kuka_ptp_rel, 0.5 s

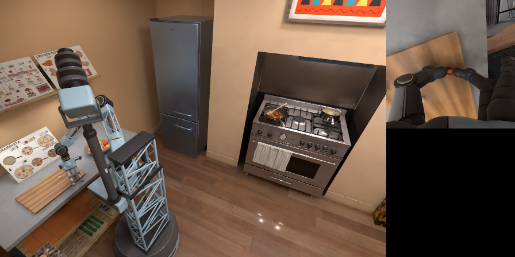R joints 37 59 67 125 -63 55 -91, 523 151 28, -14 5 -99, -94 31 15, 12, tips 0 -20 158, 30 116 164, 0 15 160, -30 117 164. Torso joints 489. Base. Camera -881 619 1288, 41 -71 -57, -87 -50 0

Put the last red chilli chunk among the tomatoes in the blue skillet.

PTP_REL {A1 11.60, A2 -2.79, A3 1.24, A4 -4.10, A5 9.26, A6 -0.03, A7 6.25}
GRIP(8.6)
SET_torso({t1 -0.8})
